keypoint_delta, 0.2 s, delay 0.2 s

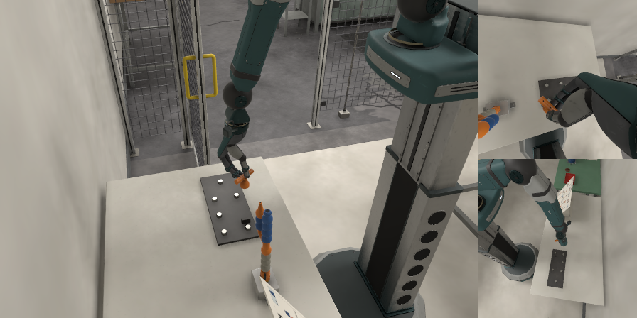R -3 712 865, 46 82 -36, -68 58 45, 9, tips 15 31 124, 21 56 125, 5 56 125. Camera 1740, -1 60 80, 100 2 0

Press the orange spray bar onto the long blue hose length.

R510460421513508546522497529t501515495i499490496m500494497
